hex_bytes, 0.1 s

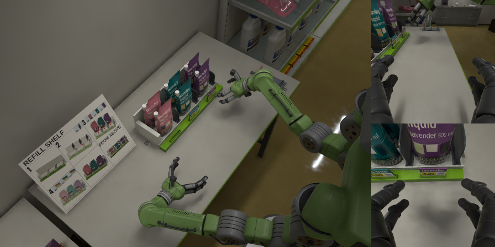R 184 1271 1046, -52 76 39, 60 0 80, 89, tips 18 -52 147, 18 53 147, -18 51 147, -18 -51 147. L 14 1278 633, 59 21 78, 80 0 -60, 124, tips 18 70 146, 18 -70 146, -18 -70 146, -18 70 147. Base. Camera 2195, 0 83 56, 100 0 0

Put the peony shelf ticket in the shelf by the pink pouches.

7EC8557FE8008008004C180080080080080080080080080080080080080080080080080080004B800800800800800800800800800800800800800800800
